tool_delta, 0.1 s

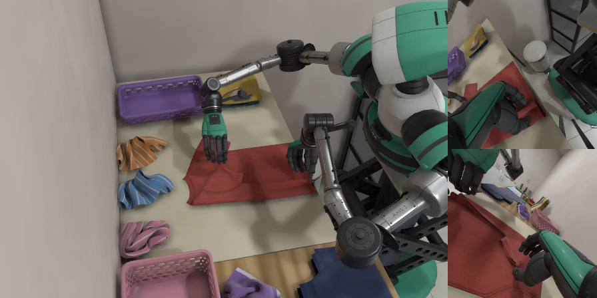R -7 964 967, 6 94 -34, 11 -34 -93, 36, tips 15 21 124, 21 73 126, 4 72 125, -13 73 122, -27 75 109. L 253 944 884, 6 94 -33, 18 -34 -92, 25, tips 15 -27 124, 21 -67 125, 4 -67 125, -13 -67 121, -28 -69 109. Base. Camera 1772, 0 69 72, 100 0 0

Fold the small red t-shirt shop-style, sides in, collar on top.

R500503508496501496501t500500500i500500500r500500500l500500500 L500500500500500500499t500500500i500500500m500501500r500500500l500500500
